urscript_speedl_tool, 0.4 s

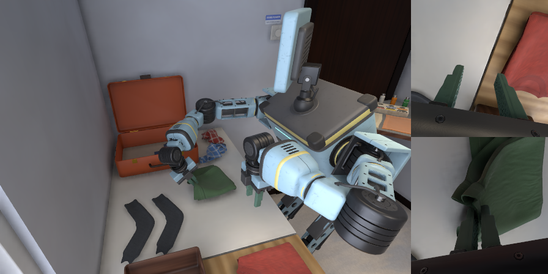R -76 705 809, 40 89 24, 75 -46 47, 7. L 142 577 576, -1 100 1, 33 1 -94, 44. Base. Camera 773, -2 50 86, 100 3 0

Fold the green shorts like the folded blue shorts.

speedl(in_tool([0.025, -0.044, 0.053, -0.01, -0.07, 0.16]), a=5) # right
rq_move(241) # right
speedl(in_tool([0.000, 0.000, 0.000, 0.00, 0.00, 0.00]), a=5) # left
rq_move(153) # left
set_base([0.000, 0.000, 0.000])
